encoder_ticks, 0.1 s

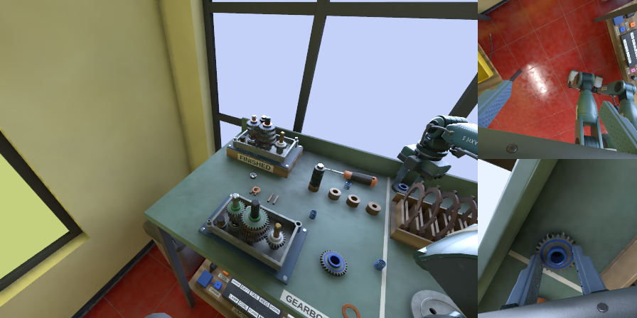R joints 67 78 -81 47 -83 76 -116, 368 -699 28, 1 1 -100, -99 11 -1, 39. L joints 136 83 -109 120 109 -110 40, 320 368 270, -1 0 -100, 0 -100 0, 110. Torso joints 376. Base. Head -20 38. Camera 111 -30 497, 74 -27 -61, -34 -94 0
2814,2937,1121,2583,1102,2918,726,39,3596,2988,810,3417,3294,793,2507,110,376,0,0,2048,1820,2477

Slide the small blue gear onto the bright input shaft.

2804,2932,1119,2574,1110,2907,721,39,3596,2988,810,3418,3294,793,2507,110,376,0,0,2048,1820,2477
